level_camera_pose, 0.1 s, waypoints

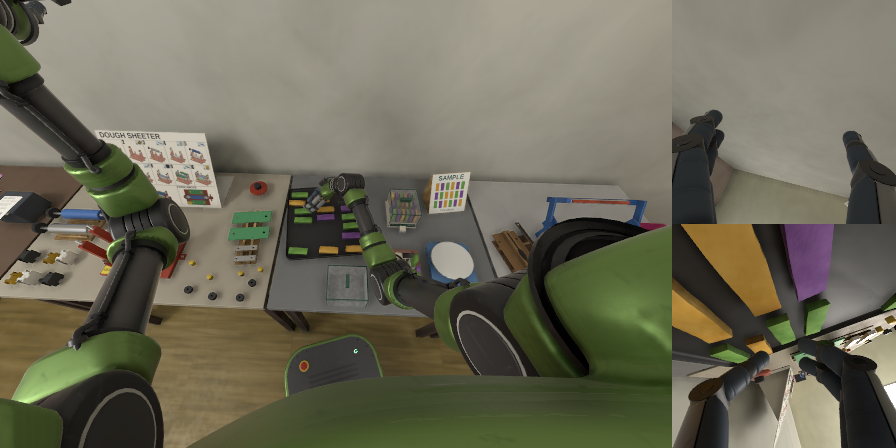R -109 727 571, -74 67 -9, -8 -22 -97, 31, tips 0 -25 146, 12 23 147, -12 23 147. L -498 53 506, -39 -28 88, -22 95 21, 126, tips 0 75 145, 12 -74 147, -12 -74 147. Base. Head -14 57. Camera 781, 0 84 54, 100 0 0
R473682393426567491492478403031t500500500i500500500m500500500 L375513376461472588478595521126t500500500i500500500m500500500 B500500500 E500500

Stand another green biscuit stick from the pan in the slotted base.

R473682392427568491491478403031i500501500m500499500 L375513376461472588478595520126 E501500
